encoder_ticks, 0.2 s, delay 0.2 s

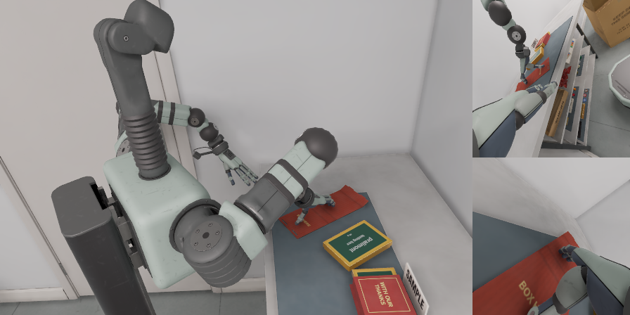R joints 108 -6 43 96 43 24 6, 515 12 6, 2 1 -100, 100 8 2, 81, tips 16 -31 89, 18 110 89, 3 110 91, -11 111 88. L joints 133 77 29 114 38 -22 -121, 393 300 52, 0 0 -100, -35 94 0, 40, tips 57 -74 73, 29 -121 81, 4 -132 82, -19 -122 82. Torso joints 754. Base. Camera -89 -620 799, 41 74 -53, 83 -54 -11
3282,1981,2539,3139,2543,2324,2119,81,16,-31,89,18,110,89,3,110,91,-11,111,88,3560,2929,2374,3345,2479,1802,666,40,57,-74,73,29,-121,81,4,-132,82,-19,-122,82,754,0,0,2048

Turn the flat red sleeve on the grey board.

3308,2030,2483,3207,2343,2343,1885,81,11,-31,89,18,110,89,4,108,92,-11,111,87,3559,2928,2375,3344,2479,1802,667,40,57,-74,73,29,-123,78,4,-132,82,-19,-124,79,754,0,0,2048
